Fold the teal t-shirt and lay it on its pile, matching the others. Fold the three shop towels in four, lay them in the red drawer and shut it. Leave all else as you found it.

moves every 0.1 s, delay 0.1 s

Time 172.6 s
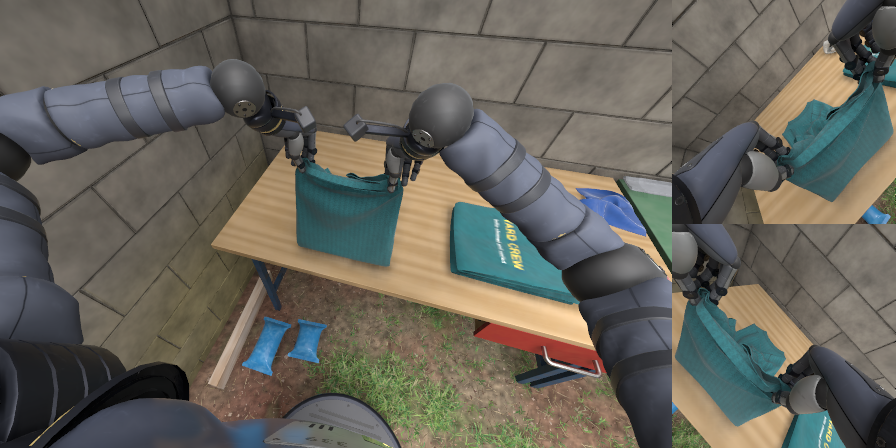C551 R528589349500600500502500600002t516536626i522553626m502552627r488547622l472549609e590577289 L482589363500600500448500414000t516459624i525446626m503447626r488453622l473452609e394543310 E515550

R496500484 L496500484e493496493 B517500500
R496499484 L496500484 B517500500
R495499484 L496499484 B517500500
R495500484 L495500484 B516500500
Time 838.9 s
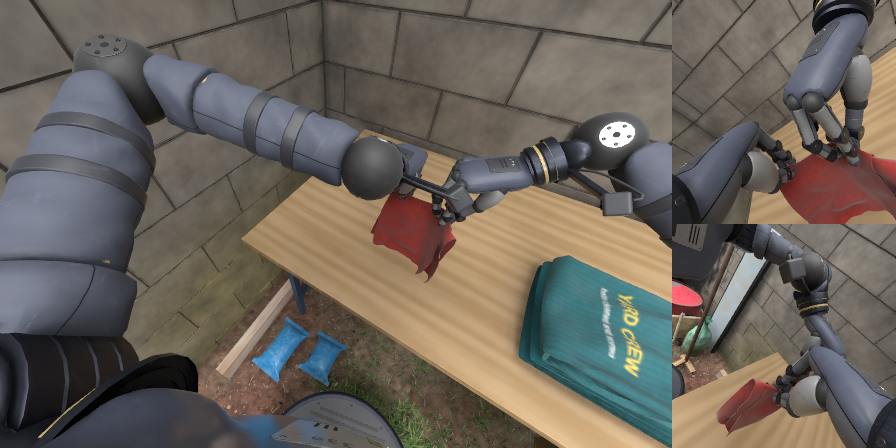C550 R548586324469595503406469512000t515536625i524549625m506552626r490542556l478542551e625569258 L534586341516595527451531418000t515464625i524450626m506450626r490458556l478458551e437533330 E518550

R501500499 B500500473
R502500499 B500500466
L501500500 B500500460
B500500453
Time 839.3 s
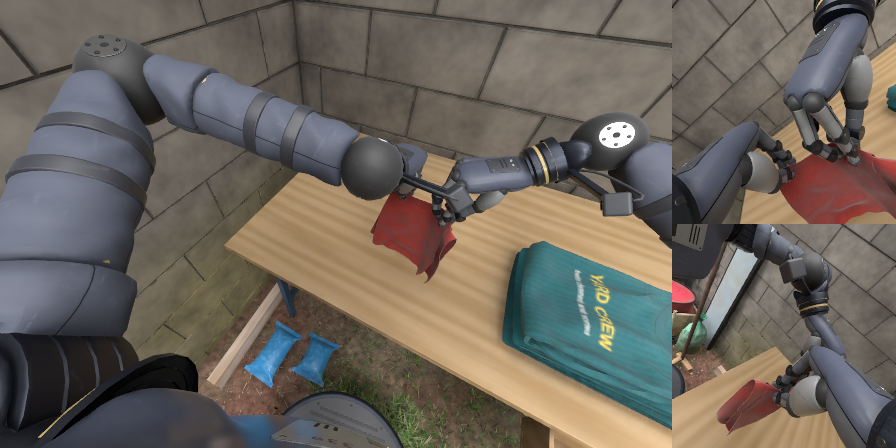C550 R548586324469595503406469511000t515536625i524549625m506552626r490542556l478542551e624569260 L534586341516595527451531418000t515464625i524450626m506450626r490458556l478458551e435533329 E518550

R501500499 B500500447
L501500499 B500500442
B500500437
R501499499 B500500432
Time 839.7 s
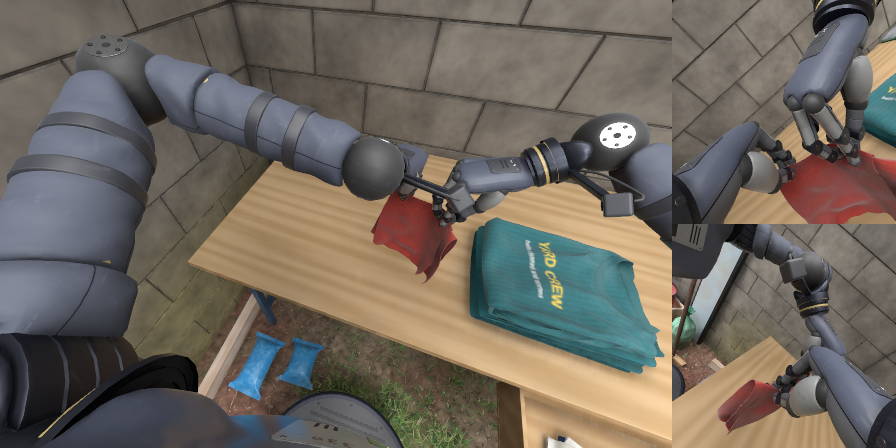C550 R549586324469595503406469511000t515536625i524549625m506552626r490542556l478542551e624569260 L534586341516595527451531418000t515464625i524450626m506450626r490458556l478458551e435533329 E518550

B500500428
B500500425
B500500422
B500500420
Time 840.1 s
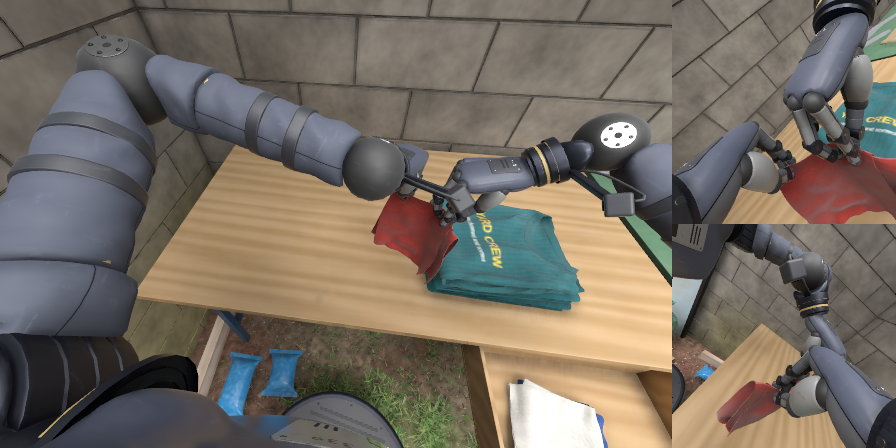C550 R549586324469595503406469511000t514536625i524549625m506552626r490542556l478542551e624569261 L534586341516595527451531418000t515464625i524450626m506450626r490458556l478458551e434533328 E518550

B500500418
B500500417
B500500417
B500500418
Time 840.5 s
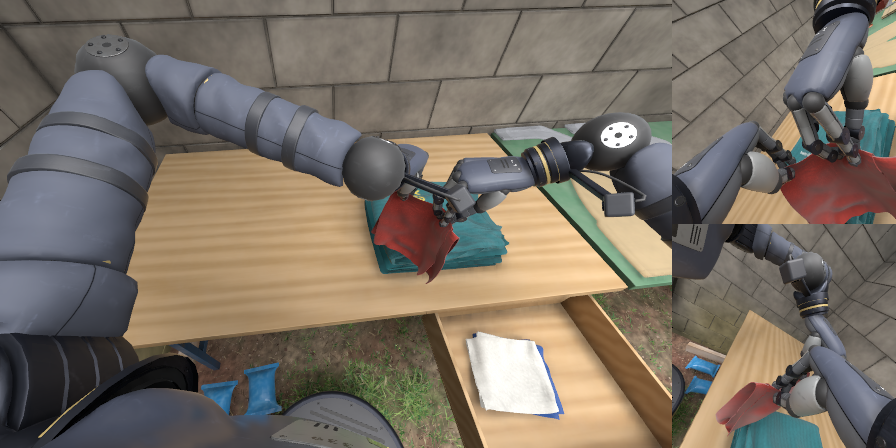C550 R549586324469595503406469511000t514536625i524549625m506552626r490542556l478542551e623569261 L534586341516595527451531418000t515463625i524450626m506450626r490458556l478458551e434533328 E518550

B500500419
B500500421
B500500424
B500500428
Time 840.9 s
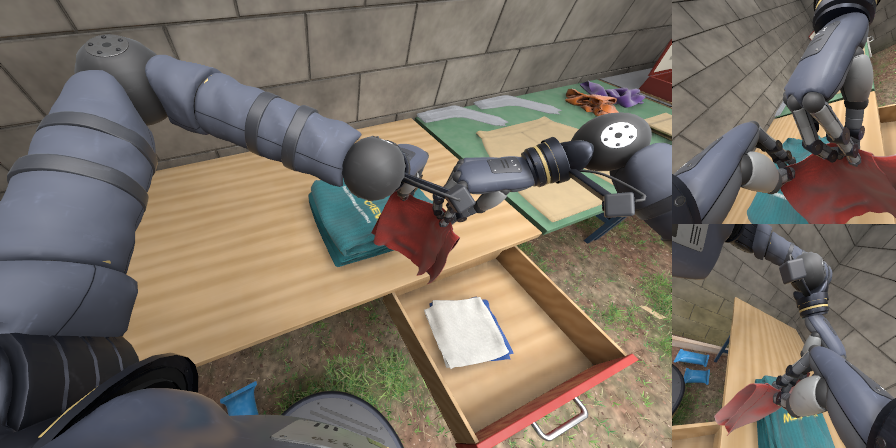C550 R549586324469595503406469511000t514536625i524549625m506552626r490542556l478542551e624569261 L534586341516595527451531418000t515463625i524450626m506450626r490458556l478458551e434533329 E518550

B500500432
B500500436
B500500441
B500500446
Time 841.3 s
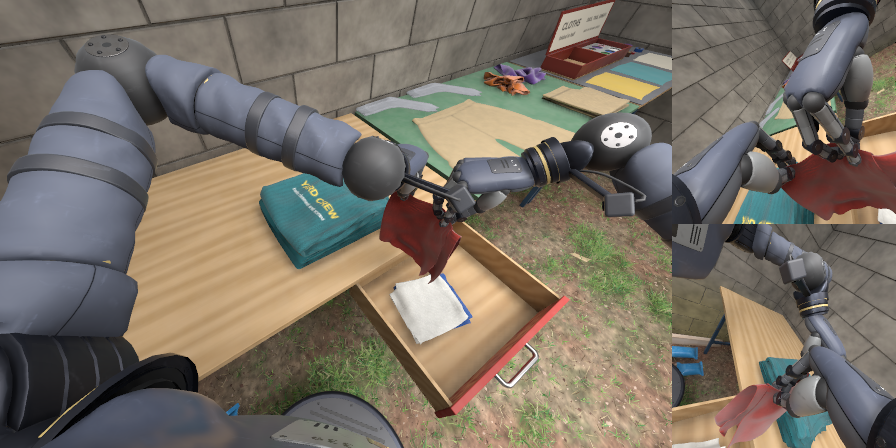C550 R549586324469595503406469511000t514536625i524549625m506552626r490542556l478542551e624569260 L534586341515595527451531418000t515463625i524450626m506450626r490458556l478458551e435533329 E518550

L499500500 B500500453
B500500459
B500500466
R499500500 B500500473
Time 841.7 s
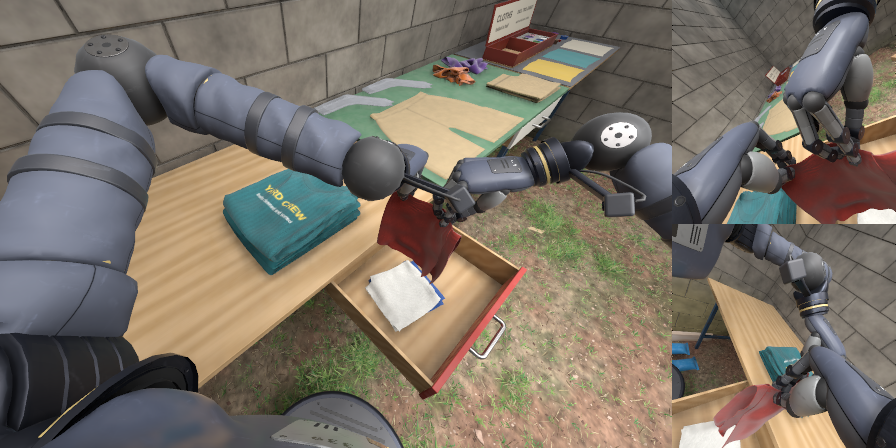C550 R549586324469595503406469511000t514536625i524549625m506552626r490542556l478542551e624569259 L534586341515595527451531418000t515463625i524450626m506450626r490458556l478458551e436533330 E518550

L498500500 B500500480
R499500500 B500500487
R498499500
L499500501
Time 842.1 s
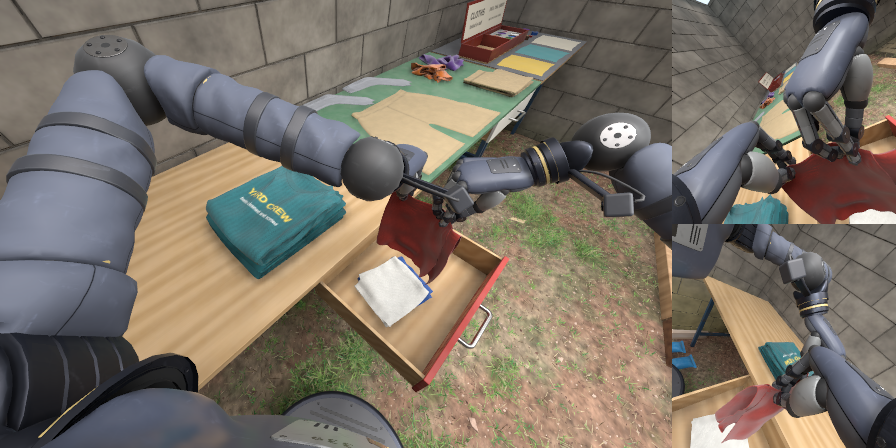C550 R548586324469595503406469511000t514536625i524549625m506552626r490542556l478542551e625569258 L534586341516595527451531418000t515464625i524450626m506450626r490458556l478458551e437533330 E518550

hold
R500500500
hold
hold
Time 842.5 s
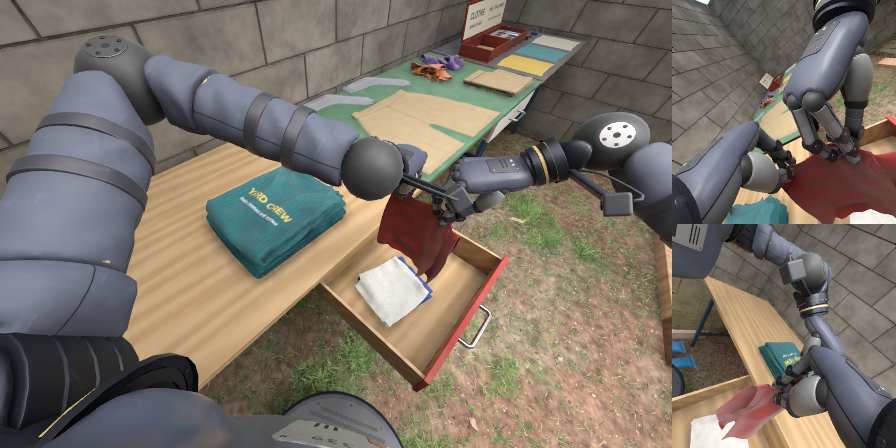C550 R548586324469595503406469511000t514536625i524549625m506552626r490542556l478542551e625569258 L534586341516595527451531418000t515464625i524450626m506450626r490458556l478458551e437533330 E518550

E498501
E483510
E457524
E436536
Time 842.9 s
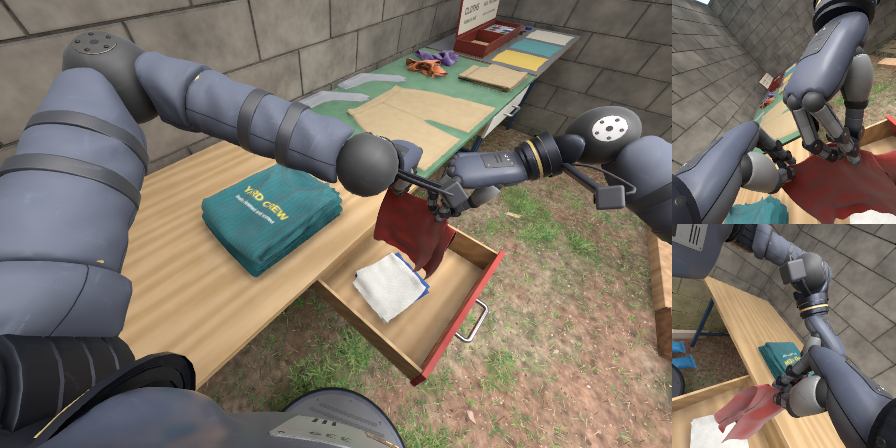C552 R545586326469595502405469508000t514536625i524549625m506552626r490542556l478542551e624568263 L529586343515595527454531417000t515464625i524450626m506450626r490458556l478458551e433533328 E516551

E432538
E451527
hold
hold
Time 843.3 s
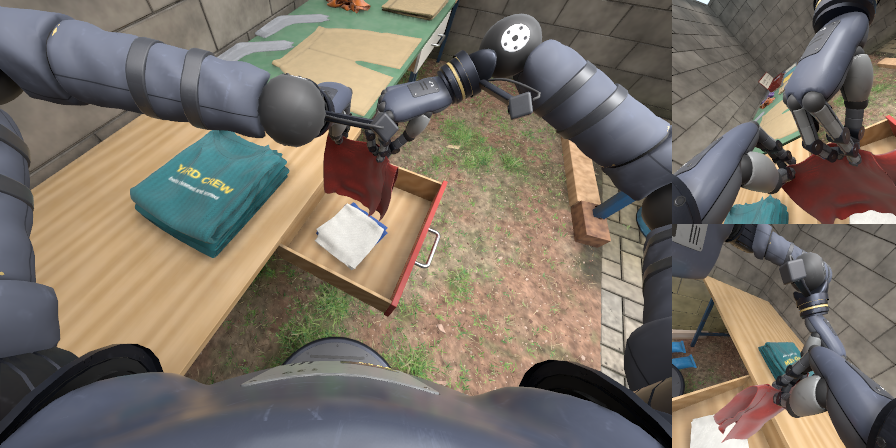C560 R519583336470595494406469484000t514536625i524549625m506552626r490542556l478542551e611565295 L500583349507595530477531408000t515464625i524450626m506450626r490458556l478458551e410530310 E501559

hold
hold
hold
hold
